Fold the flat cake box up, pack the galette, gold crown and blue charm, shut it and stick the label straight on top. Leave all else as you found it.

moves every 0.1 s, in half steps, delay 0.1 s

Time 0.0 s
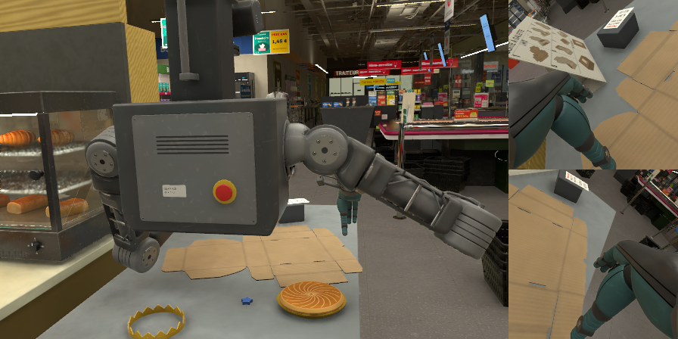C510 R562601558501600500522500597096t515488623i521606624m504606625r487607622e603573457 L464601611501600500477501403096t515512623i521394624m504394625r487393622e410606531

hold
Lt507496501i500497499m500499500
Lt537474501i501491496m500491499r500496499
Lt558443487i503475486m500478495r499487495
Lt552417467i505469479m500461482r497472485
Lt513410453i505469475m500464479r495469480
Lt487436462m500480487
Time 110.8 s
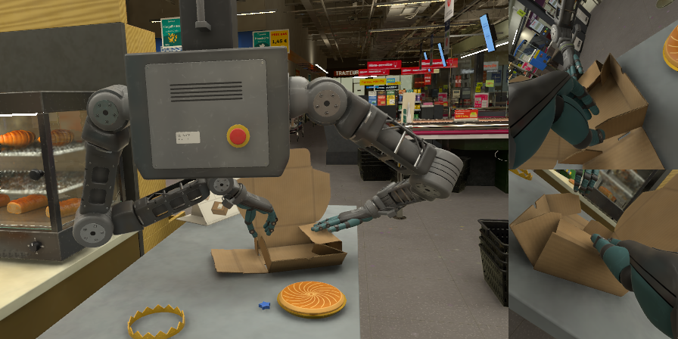C510 R565625583471596504405471512029t555604574i527644597m504652604r482645598e604552500 L499603552505596528404512477025t515473624i521433625m505434625r487433622e387582521

Rm500500497 L497548508
Rm500499497 L500550510
Rm500500498r500501499 L500538510
Rm500499501 L501520506
Rr500501499
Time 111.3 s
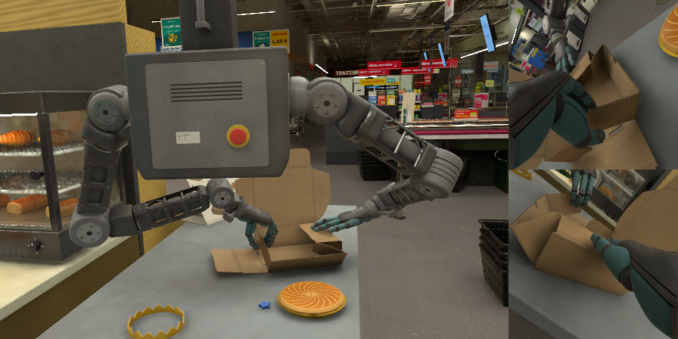C510 R565625583471596504405471512031t555604574i527645596m504654598r482646596e604552500 L499613555505596528404512477025t515473624i521433625m505434625r487433622e385582520

Rm501498503
Ri500498501m501498504r500499500
Rr500499500 L499504502t500495500i500505500m499504500r500506500
Rr500500499 L500510503
Ri500498502m500497504r500499502 L499514504i500505500r500506500
Ri501500500m500497504r500499502 L500512503t500496500i500505500m500504500r500506500
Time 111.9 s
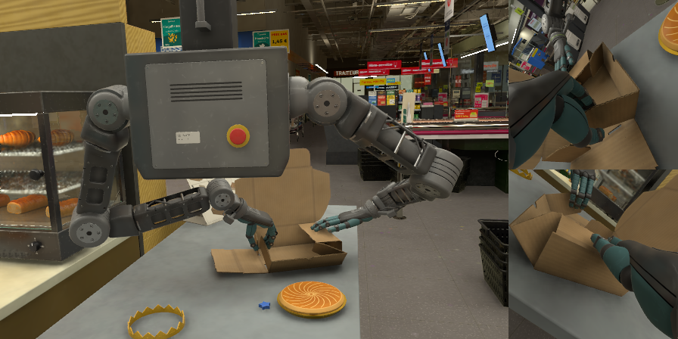C510 R565625583471596504405471512030t555604574i527644596m505655600r482646595e604552500 L499614555505596528404512476017t515469624i521437625m504437625r487438622e385582520

L499508502t500497500i500505500m500504500r500506500
Rm500498503 L500506500t500497500i500505500m500504500r500506500
Ri500499502m500497504 Lt500496500i500505500m500504500r500506500
Ri499500501 Li500505500m500504500r500505500
Rm500496505 Lt500496500i500506500m500504500
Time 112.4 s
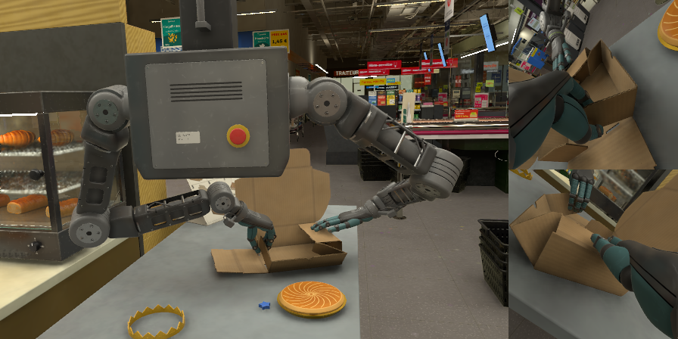C510 R565625583471596504405471512030t555604574i527644596m505655600r482646597e604552500 L499616555505596528404512477006t515465624i521444626m504442625r487446622e385582519

Rm500496505 Lt500496500m500504500
Ri500499501 Lt500498500i500502499m500504500
Lt500499500i500502499m500502500r500502500
Lt500493498i500506498r500504500
R500500500 L500504507494500498500t501487496i499510497m501501499
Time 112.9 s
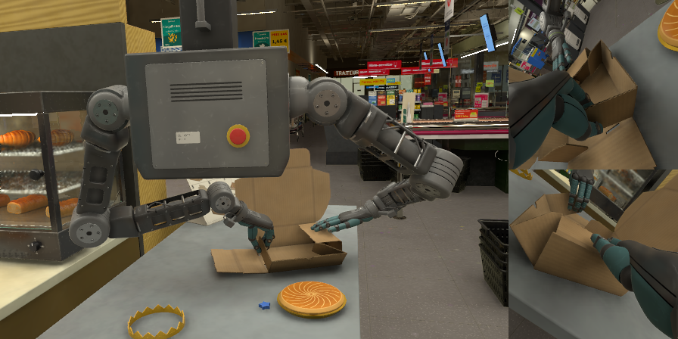C510 R565625583471596504405471512030t555604574i527643597m505654601r482645597e604552500 L499616555505596528404512476001t515463625i521447626m504447625r487449622e385582519

R501490498 L500510520481500496500t502482493i499512495m501502498r501504498
R500484500 L502516531470500493500r501504498
Rm500497503 L503520532466500492500t502482493i499512496m500503499r501505498
L502522531468498493500
R501502498 L500524527469498492500i499511496r502507497
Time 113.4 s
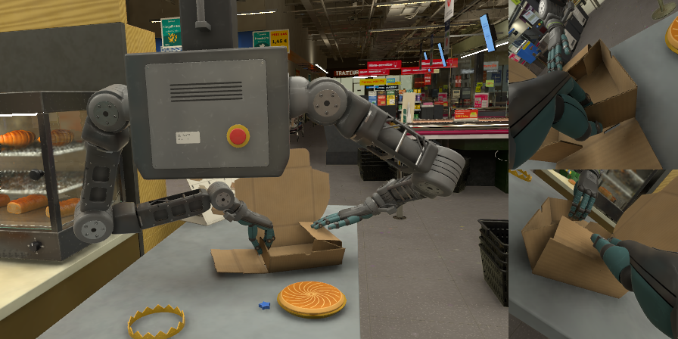C510 R565622583472596504405471512029t555604574i527643597m504652603r482645597e605551500 L500619560509599509404511475000t515462624i521449625m504448624r487449623e385580526

L498528523473500493500
L496532519484500495500
Rm502498502 L495528514493498500500
L496518505
L499510502
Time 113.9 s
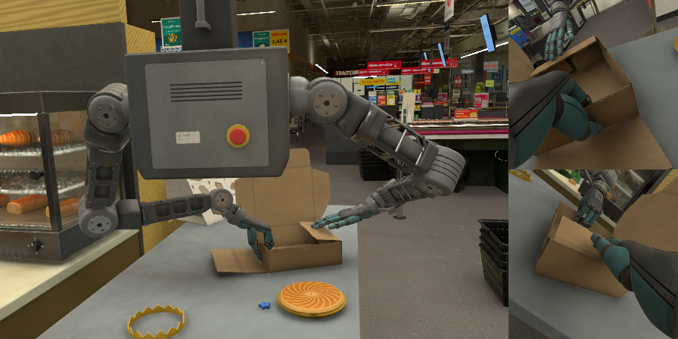C510 R566622583472596504405472512029t555604574i527643597m503653603r482645597e605551499 L500625564513598489404510472000t516463624i522450625m504448625r487449624e386578532

hold
Rm503498502
Li498509496r501509496
R503500490 L498508499
R505498476 L498510499
R509498464m503498502e518472479
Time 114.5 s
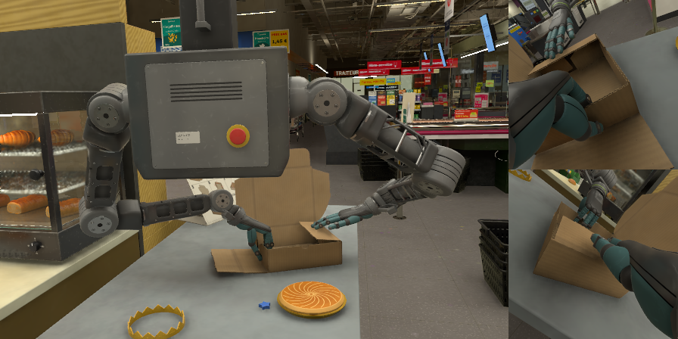C510 R566622581472596504405472512029t555604574i527643597m504653602r482645597e606549498 L500626565513598488405509472000t516463624i522450625m504449624r486450624e386579532

R508500459
R506510472 L500508497502500501500t501481493m500502499r503509495
R500520490m502498503
R497518500 L498508499
hold
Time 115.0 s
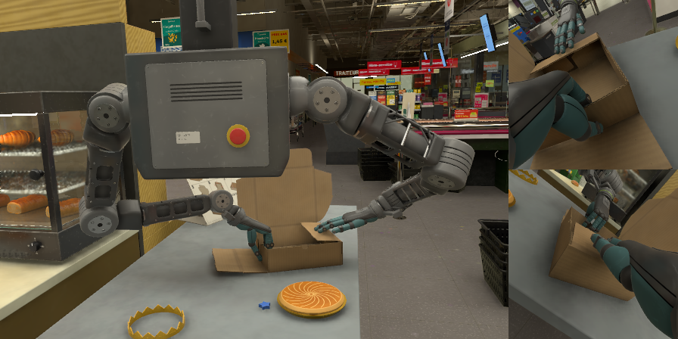C510 R567624575472596504405472512030t555604574i527643597m504654601r482645597e608546494 L500626565513598488404510472000t516463624i522450625m504449624r486449623e386578532

hold
hold
R493504500499500494500m502497503 L498506499t500490497i499504499m500501500r502505497
R490506500499502494500 L498502499t500499500i500501500m500501500r500501500
R491506498 L498496499t500502500i500498500m500498500r500498500
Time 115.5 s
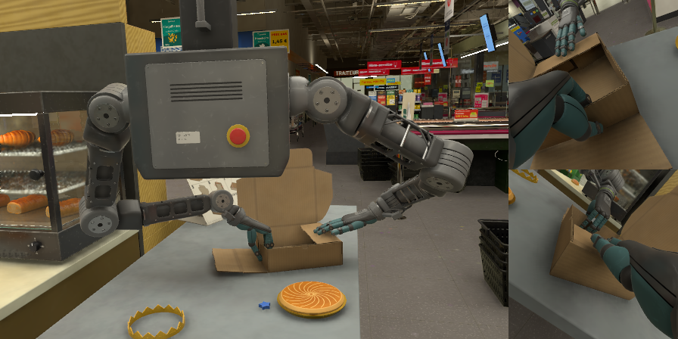C510 R566625575473596504405472513029t555604574i527643597m505653602r482645597e608547494 L500626565513598488404509472000t516463625i522450626m504448625r487449624e386578532

Rm501497503 L500482497t500504500i500496500m500496500r500496500
L500454497t500508499i501487499m500489500r500489499
Rm500497503 L502430501t499522499i502474499m500484500r501479499
L510418507t499522499i500471498m500481500r500474499
Rm500497504 L523420512500502503500t500514500i499480500r501483499
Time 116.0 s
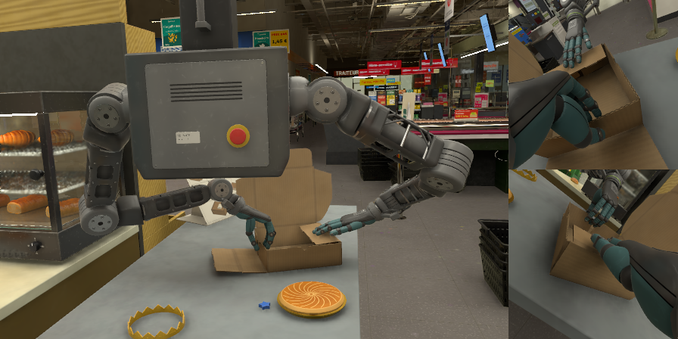C510 R566625575473596504405472513029t555604574i527643597m505653602r482645597e608547494 L500613565513599489405509472037t515482624i523429625m504433625r487429623e386577535

L548442526502504507500t500504500i498492500m500488500r500491499
Rm500497504 L572468541504504508500t500499500
L587488550504506511500
L594496555505506514500
L596498559505506514500
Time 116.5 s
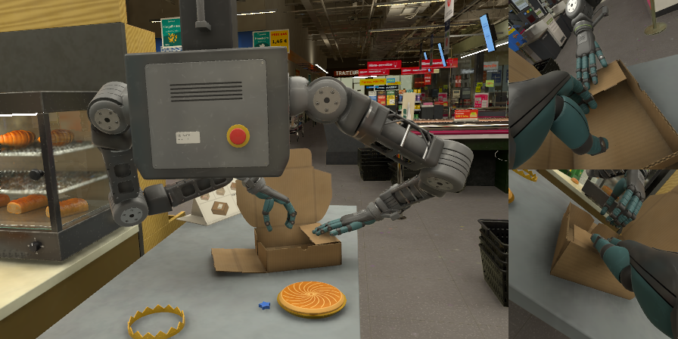C510 R566625575473596504405472513030t555604574i527643597m505654602r482646597e607547494 L519604576504600492403502476050t515486624i521421625m504421625r487420622e409575549

Rm499496504r501499500 L595500556506506512500
L595500553506506512500e606446551
Rr501499501 L595500553504506511500e599422561
Rr500498502 L585506550504504511500e592412554
Rr500499501 L566516542503504512500e587418534
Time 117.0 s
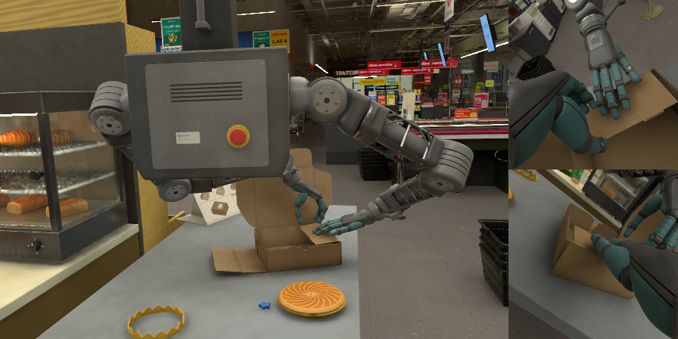C510 R566625575473596504405472513029t555604574i527643597m505653602r483645597e607547494 L544605590491600496402491482050t515486624i521421625m504421625r487420622e438558563

Rr500499501 L539532524501502516500e571440515
Rr500500501 L517542510499500514500e550462503
Rr500500501 L502536504498500509500e527480500
Rr500499502 L497524500499500504500e509490502
L496516499e500494503
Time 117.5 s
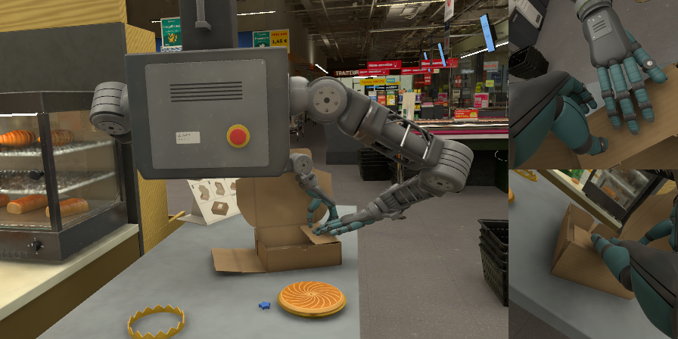C510 R566625575473596504405472513030t555604574i527643597m504654601r483645597e608547494 L549612594481598496403481483050t515486624i521421625m504421625r487420622e450548564

Rm499496505r500499501 L497512498e500496503
Rr499500500 L496510499499500502500
hold
Rr500499500 Lt500500501
Rm500498502r500499500
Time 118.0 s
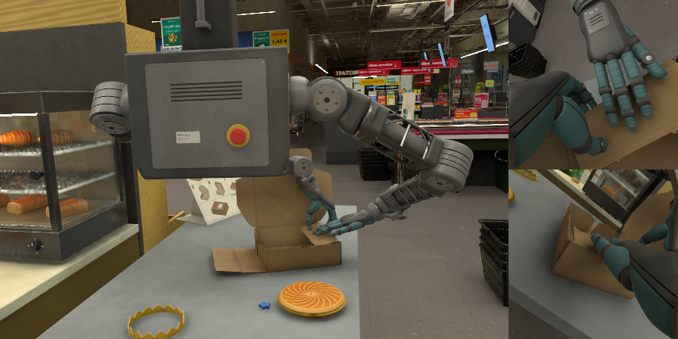C510 R566625575473596504405473513029t555604574i527643597m504653603r482645597e607547494 L548614593480598496404479483050t515485624i521421625m504421625r487420622e451547565

R496498499500502497500
R480482497505508496500r500501500
R458468493514514495500 Lt500501500
R434472488521520495500m500501499
R416488485524524495500m500502497r501500500
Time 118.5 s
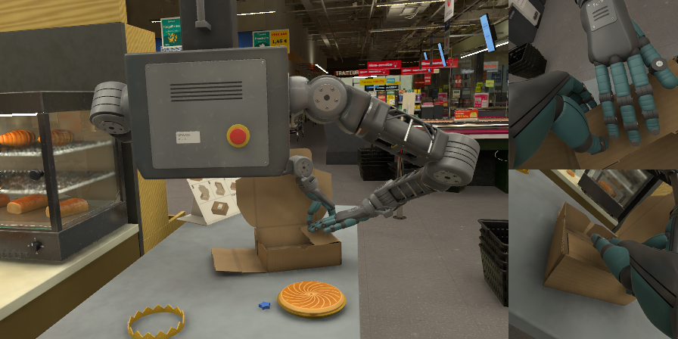C510 R558621574477596514405475520028t555604574i527643597m504651605r482646597e610541489 L548614594480598496404479483050t515486625i521421625m504421625r487420622e451547565

R406498485522524497500r500499500e506482475 Lt501501500
R402500487518520499500
R397500491513510500500m500501499r500499500
R390500493r500499500
R385502494r500499500
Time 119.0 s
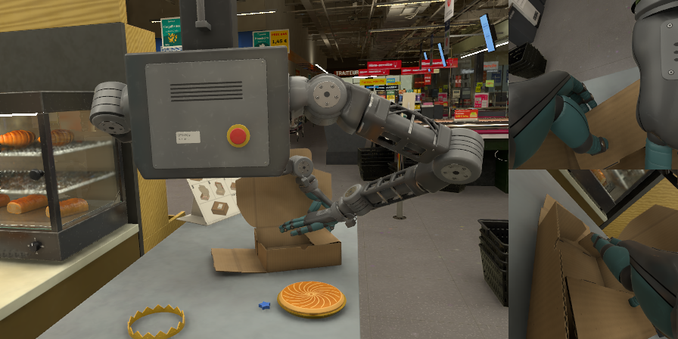C510 R534621572483594530408474529029t555604574i527643597m504653602r483642602e611540486 L548614593479598496404479483050t515486625i521421625m504421625r487420622e451547565

R388504494r500504495
R396508493e444584495
R410512493e438580489
R445524494e458554493
R478532499e477526501
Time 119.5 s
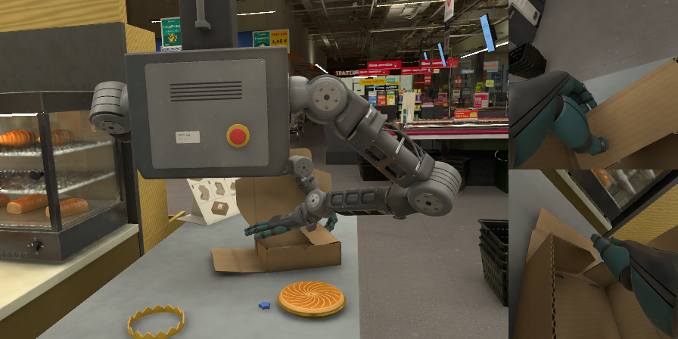C510 R507624571482594530408473529029t555604574i527643597m504653602r483642602e597562488 L548614593479598496404479483050t515486625i521421625m504421625r487420622e451547565

R498534499e490510503
R501528498 Lt500499500
R501518498
R502512497
Rt503498501r499503496
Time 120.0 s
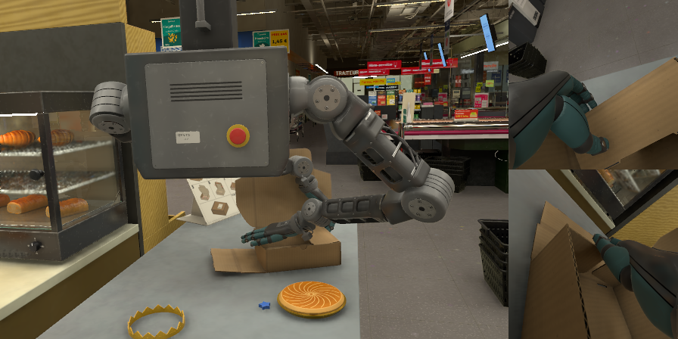C510 R506628572482594530408473529028t553606573i527643597m504653602r483643601e595563489 L548614594479598496404479483051t516486625i521421625m504421625r487420622e451547565

Rt504497502r499503496 Lt499499499
Rt505497502r499503495
R502512497t505497502r499503495 Lt499498499
R502516497r499503495 Lt499498500
R504514495t506496502r499502495
hold
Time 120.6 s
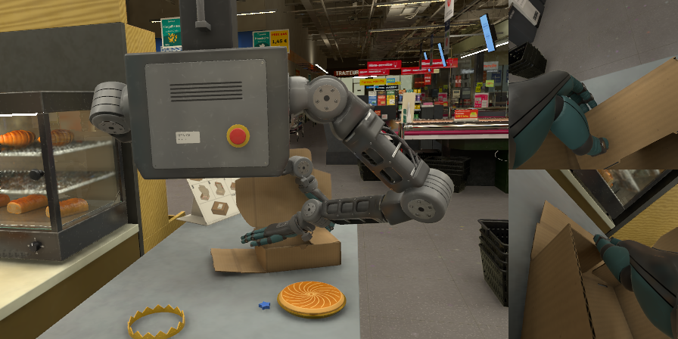C510 R506629572481593530409472529027t551606573i527643597m504653602r483644598e595563489 L548615594479598496404479483051t515486624i521421625m504421625r487420622e450547565

Rr499501497
Rt508496503r500500501
Rr501498504 Lt499498501
R505516494r501499502
R505520494t509494503
